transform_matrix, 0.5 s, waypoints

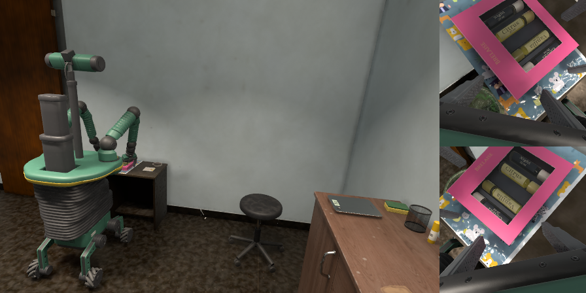R 485 -107 557, 27 32 -91, 78 -62 1, 110. L 487 53 556, 26 -33 -91, -79 -62 0, 110. Base. Camera -1497 -1128 1453, 95 11 -30, 13 -99 6
right matrix: 0.557 0.785 0.272 0.485 0.715 -0.620 0.323 -0.107 0.422 0.015 -0.907 0.557; gripper: 0.110
left matrix: 0.556 -0.788 0.264 0.487 -0.715 -0.615 -0.331 0.053 0.423 -0.004 -0.906 0.556; gripper: 0.110
base: 0.000 0.000 0.000

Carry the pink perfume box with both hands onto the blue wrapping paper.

right matrix: 0.556 0.789 0.262 0.459 0.717 -0.615 0.329 -0.140 0.420 0.005 -0.907 0.661
left matrix: 0.555 -0.790 0.261 0.461 -0.716 -0.613 -0.334 0.087 0.424 -0.001 -0.906 0.659
